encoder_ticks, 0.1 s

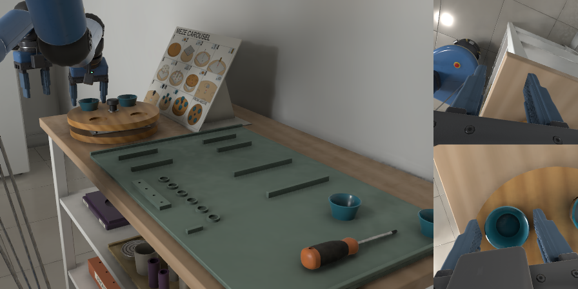R joints -48 29 66 8 -70 -19, 468 264 85, 17 39 -90, 91 -41 0, 70. L joints 36 10 96 0 -107 -131, 416 457 82, 0 0 -100, 100 -9 0, 50. Torso joints 818. Base. Camera -285 -901 429, 70 63 -34, 67 -74 0
1498,2373,2795,2139,1248,1835,70,2453,2162,3145,2046,835,557,50,818,0,0,2048

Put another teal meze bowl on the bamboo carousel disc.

1504,2361,2873,2136,1183,1844,70,2452,2161,3146,2046,834,557,50,818,0,0,2048
